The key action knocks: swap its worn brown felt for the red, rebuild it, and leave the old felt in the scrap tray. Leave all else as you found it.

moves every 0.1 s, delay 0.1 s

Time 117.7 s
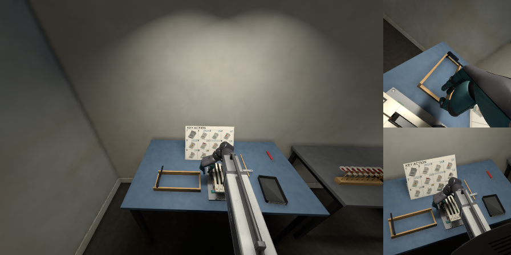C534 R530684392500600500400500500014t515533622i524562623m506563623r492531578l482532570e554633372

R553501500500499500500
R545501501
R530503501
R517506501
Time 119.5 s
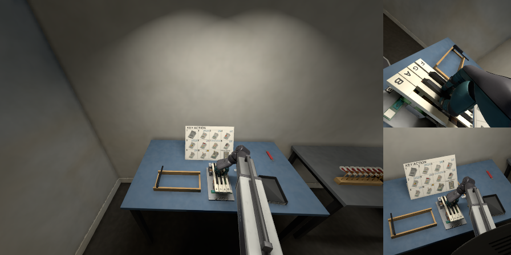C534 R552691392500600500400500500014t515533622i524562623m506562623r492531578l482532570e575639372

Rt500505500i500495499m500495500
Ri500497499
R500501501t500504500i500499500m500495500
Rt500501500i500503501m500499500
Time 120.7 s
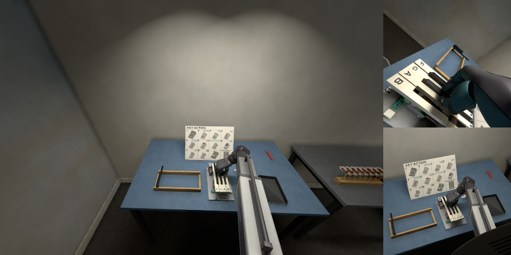C534 R552691392500600500400500500007t515537621i523559622m506558623r492529572l483530563e575639372

Rt501511496i500497499r500499496
Rr500499496
Rr500499496l500501498
hold
Rr500500497l501500503
Rm500495498l501500503
hold
Rl501500503
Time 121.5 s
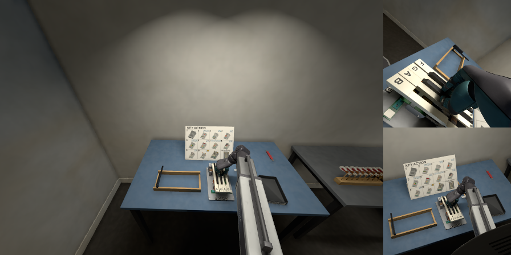C534 R552691392500600500400500500007t515537621i523559622m506558623r492528567l484530559e575639372

hold
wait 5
R500495501
R500489501
R500484501
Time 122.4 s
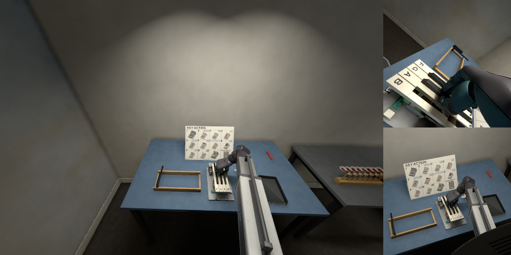C534 R552689392500600500400500500007t515537621i523559622m507559623r492528567l484530560e575638372

R501482500
R501478500
R500477501
R500482501500500500500
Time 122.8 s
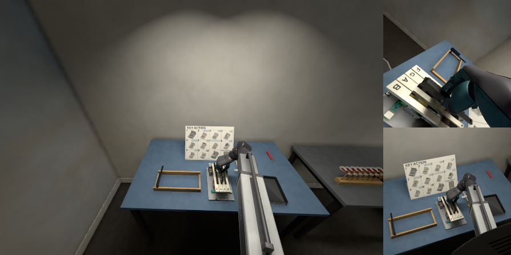C534 R552681392500600500400500500007t515537621i523559622m507559623r492528567l484530560e575632372

R500489501
R501495500
hold
hold
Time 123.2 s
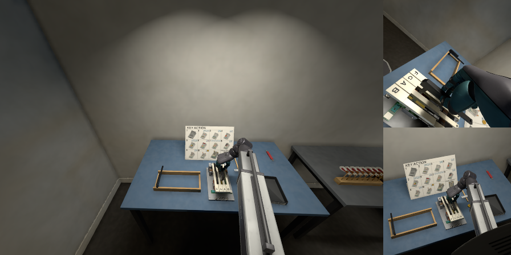C534 R552677392500600500400500500007t515537621i523559622m507559623r492528567l484530560e575627372

R500500501
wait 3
R495494501
R487488501
R472491501
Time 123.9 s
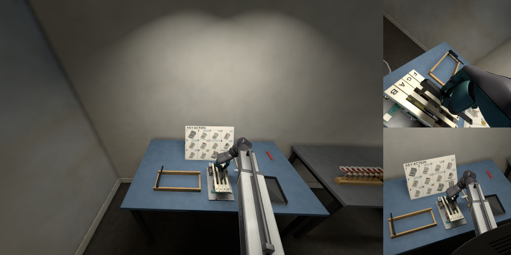C534 R551675392500600500400500500007t515537621i523559622m507559623r492528567l484530560e574626372

R457497501
R448500501500500501500
R444500501
R443500501
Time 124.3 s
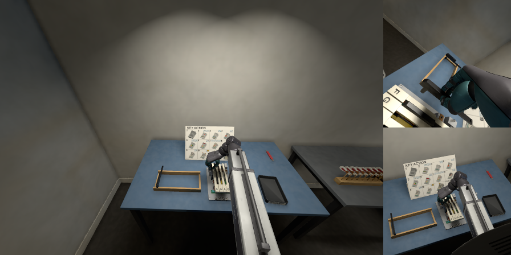C534 R532674393500600500400500500007t515537621i523559622m507559623r492528567l484530560e560624372

R442500501
R442500501
R442500501500500502500
R442500502
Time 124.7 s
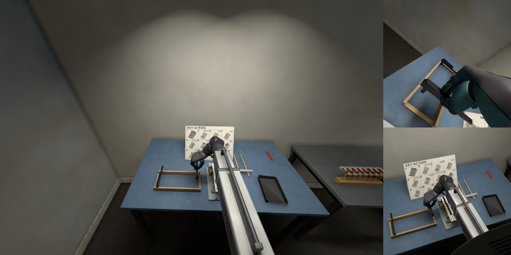C534 R508674393500600500400500500007t515537621i523559622m507559623r492528567l484530560e540624372

R442501502
R443501501
R443500501
R443500501500500502500
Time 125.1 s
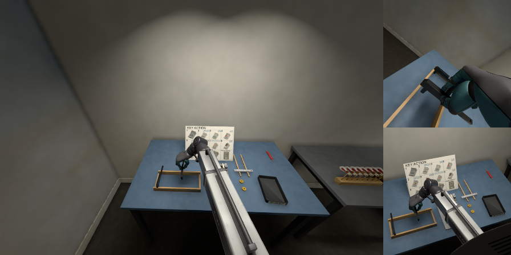C534 R482673389499600500400499499007t515537621i523559622m507559623r492528567l484530560e519624369

R443502502
R447510502
R454520501
R472531501
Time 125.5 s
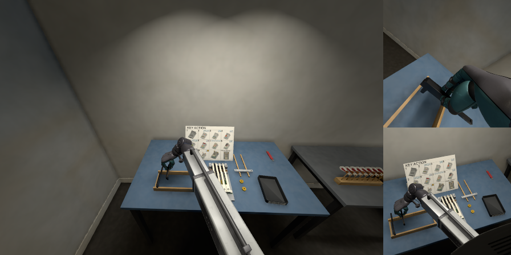C534 R459676389498600499400498499007t515537621i523559622m507559623r492528567l484530560e499626370

R489537501
R499531501
R501520500
R502509500
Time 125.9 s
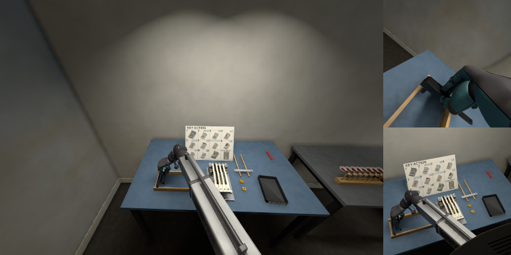C534 R453689389498600499400498499007t515537621i523559622m507559623r492528567l484530560e493637371

hold
hold
R501499501
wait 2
R501506501
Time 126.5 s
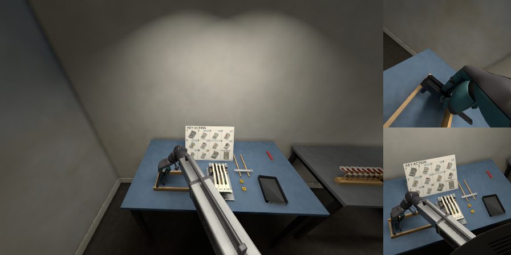C534 R454691389497600500400497499007t515537621i523559622m507559623r492528567l484530560e493639371

R501513501
R500517501500499501500
R500518500
R501515501
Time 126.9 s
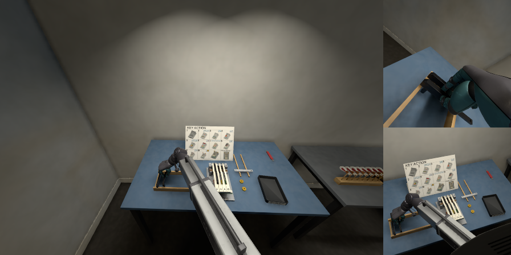C534 R453696389497600500400497498007t515537621i523559622m507559623r492528567l484530560e493643371

R502510501
R501505500
R501501500
hold
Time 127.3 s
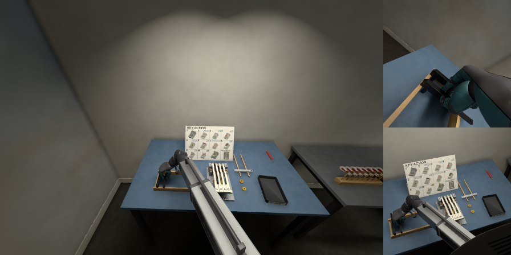C534 R453700389497600500400497498007t515537621i523559622m507559623r492528567l484530560e493647371

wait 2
R501500501t501508497i500498499m500496498r500500498l500500502
R501501501t500503499i500499500m500499500r500500499l500500501
Rt500499500i500501500m500501500r499500500l501500500
Rr499500500l501500500
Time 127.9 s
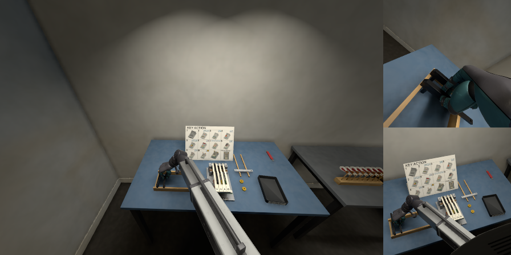C534 R453700389497600500400497498007t515537621i524560622m507559623r493528567l483530560e493648371

Rt500499500i500501500m500501500r500500499
Rt500499500i500501500m500501500r500500499
Rt500497500i500503501m500503500
Rt500496500m500503500
Rt500497500m500503500r500501502l500500502
R501498500t500500501i500499500m500500499r499502505l499502505
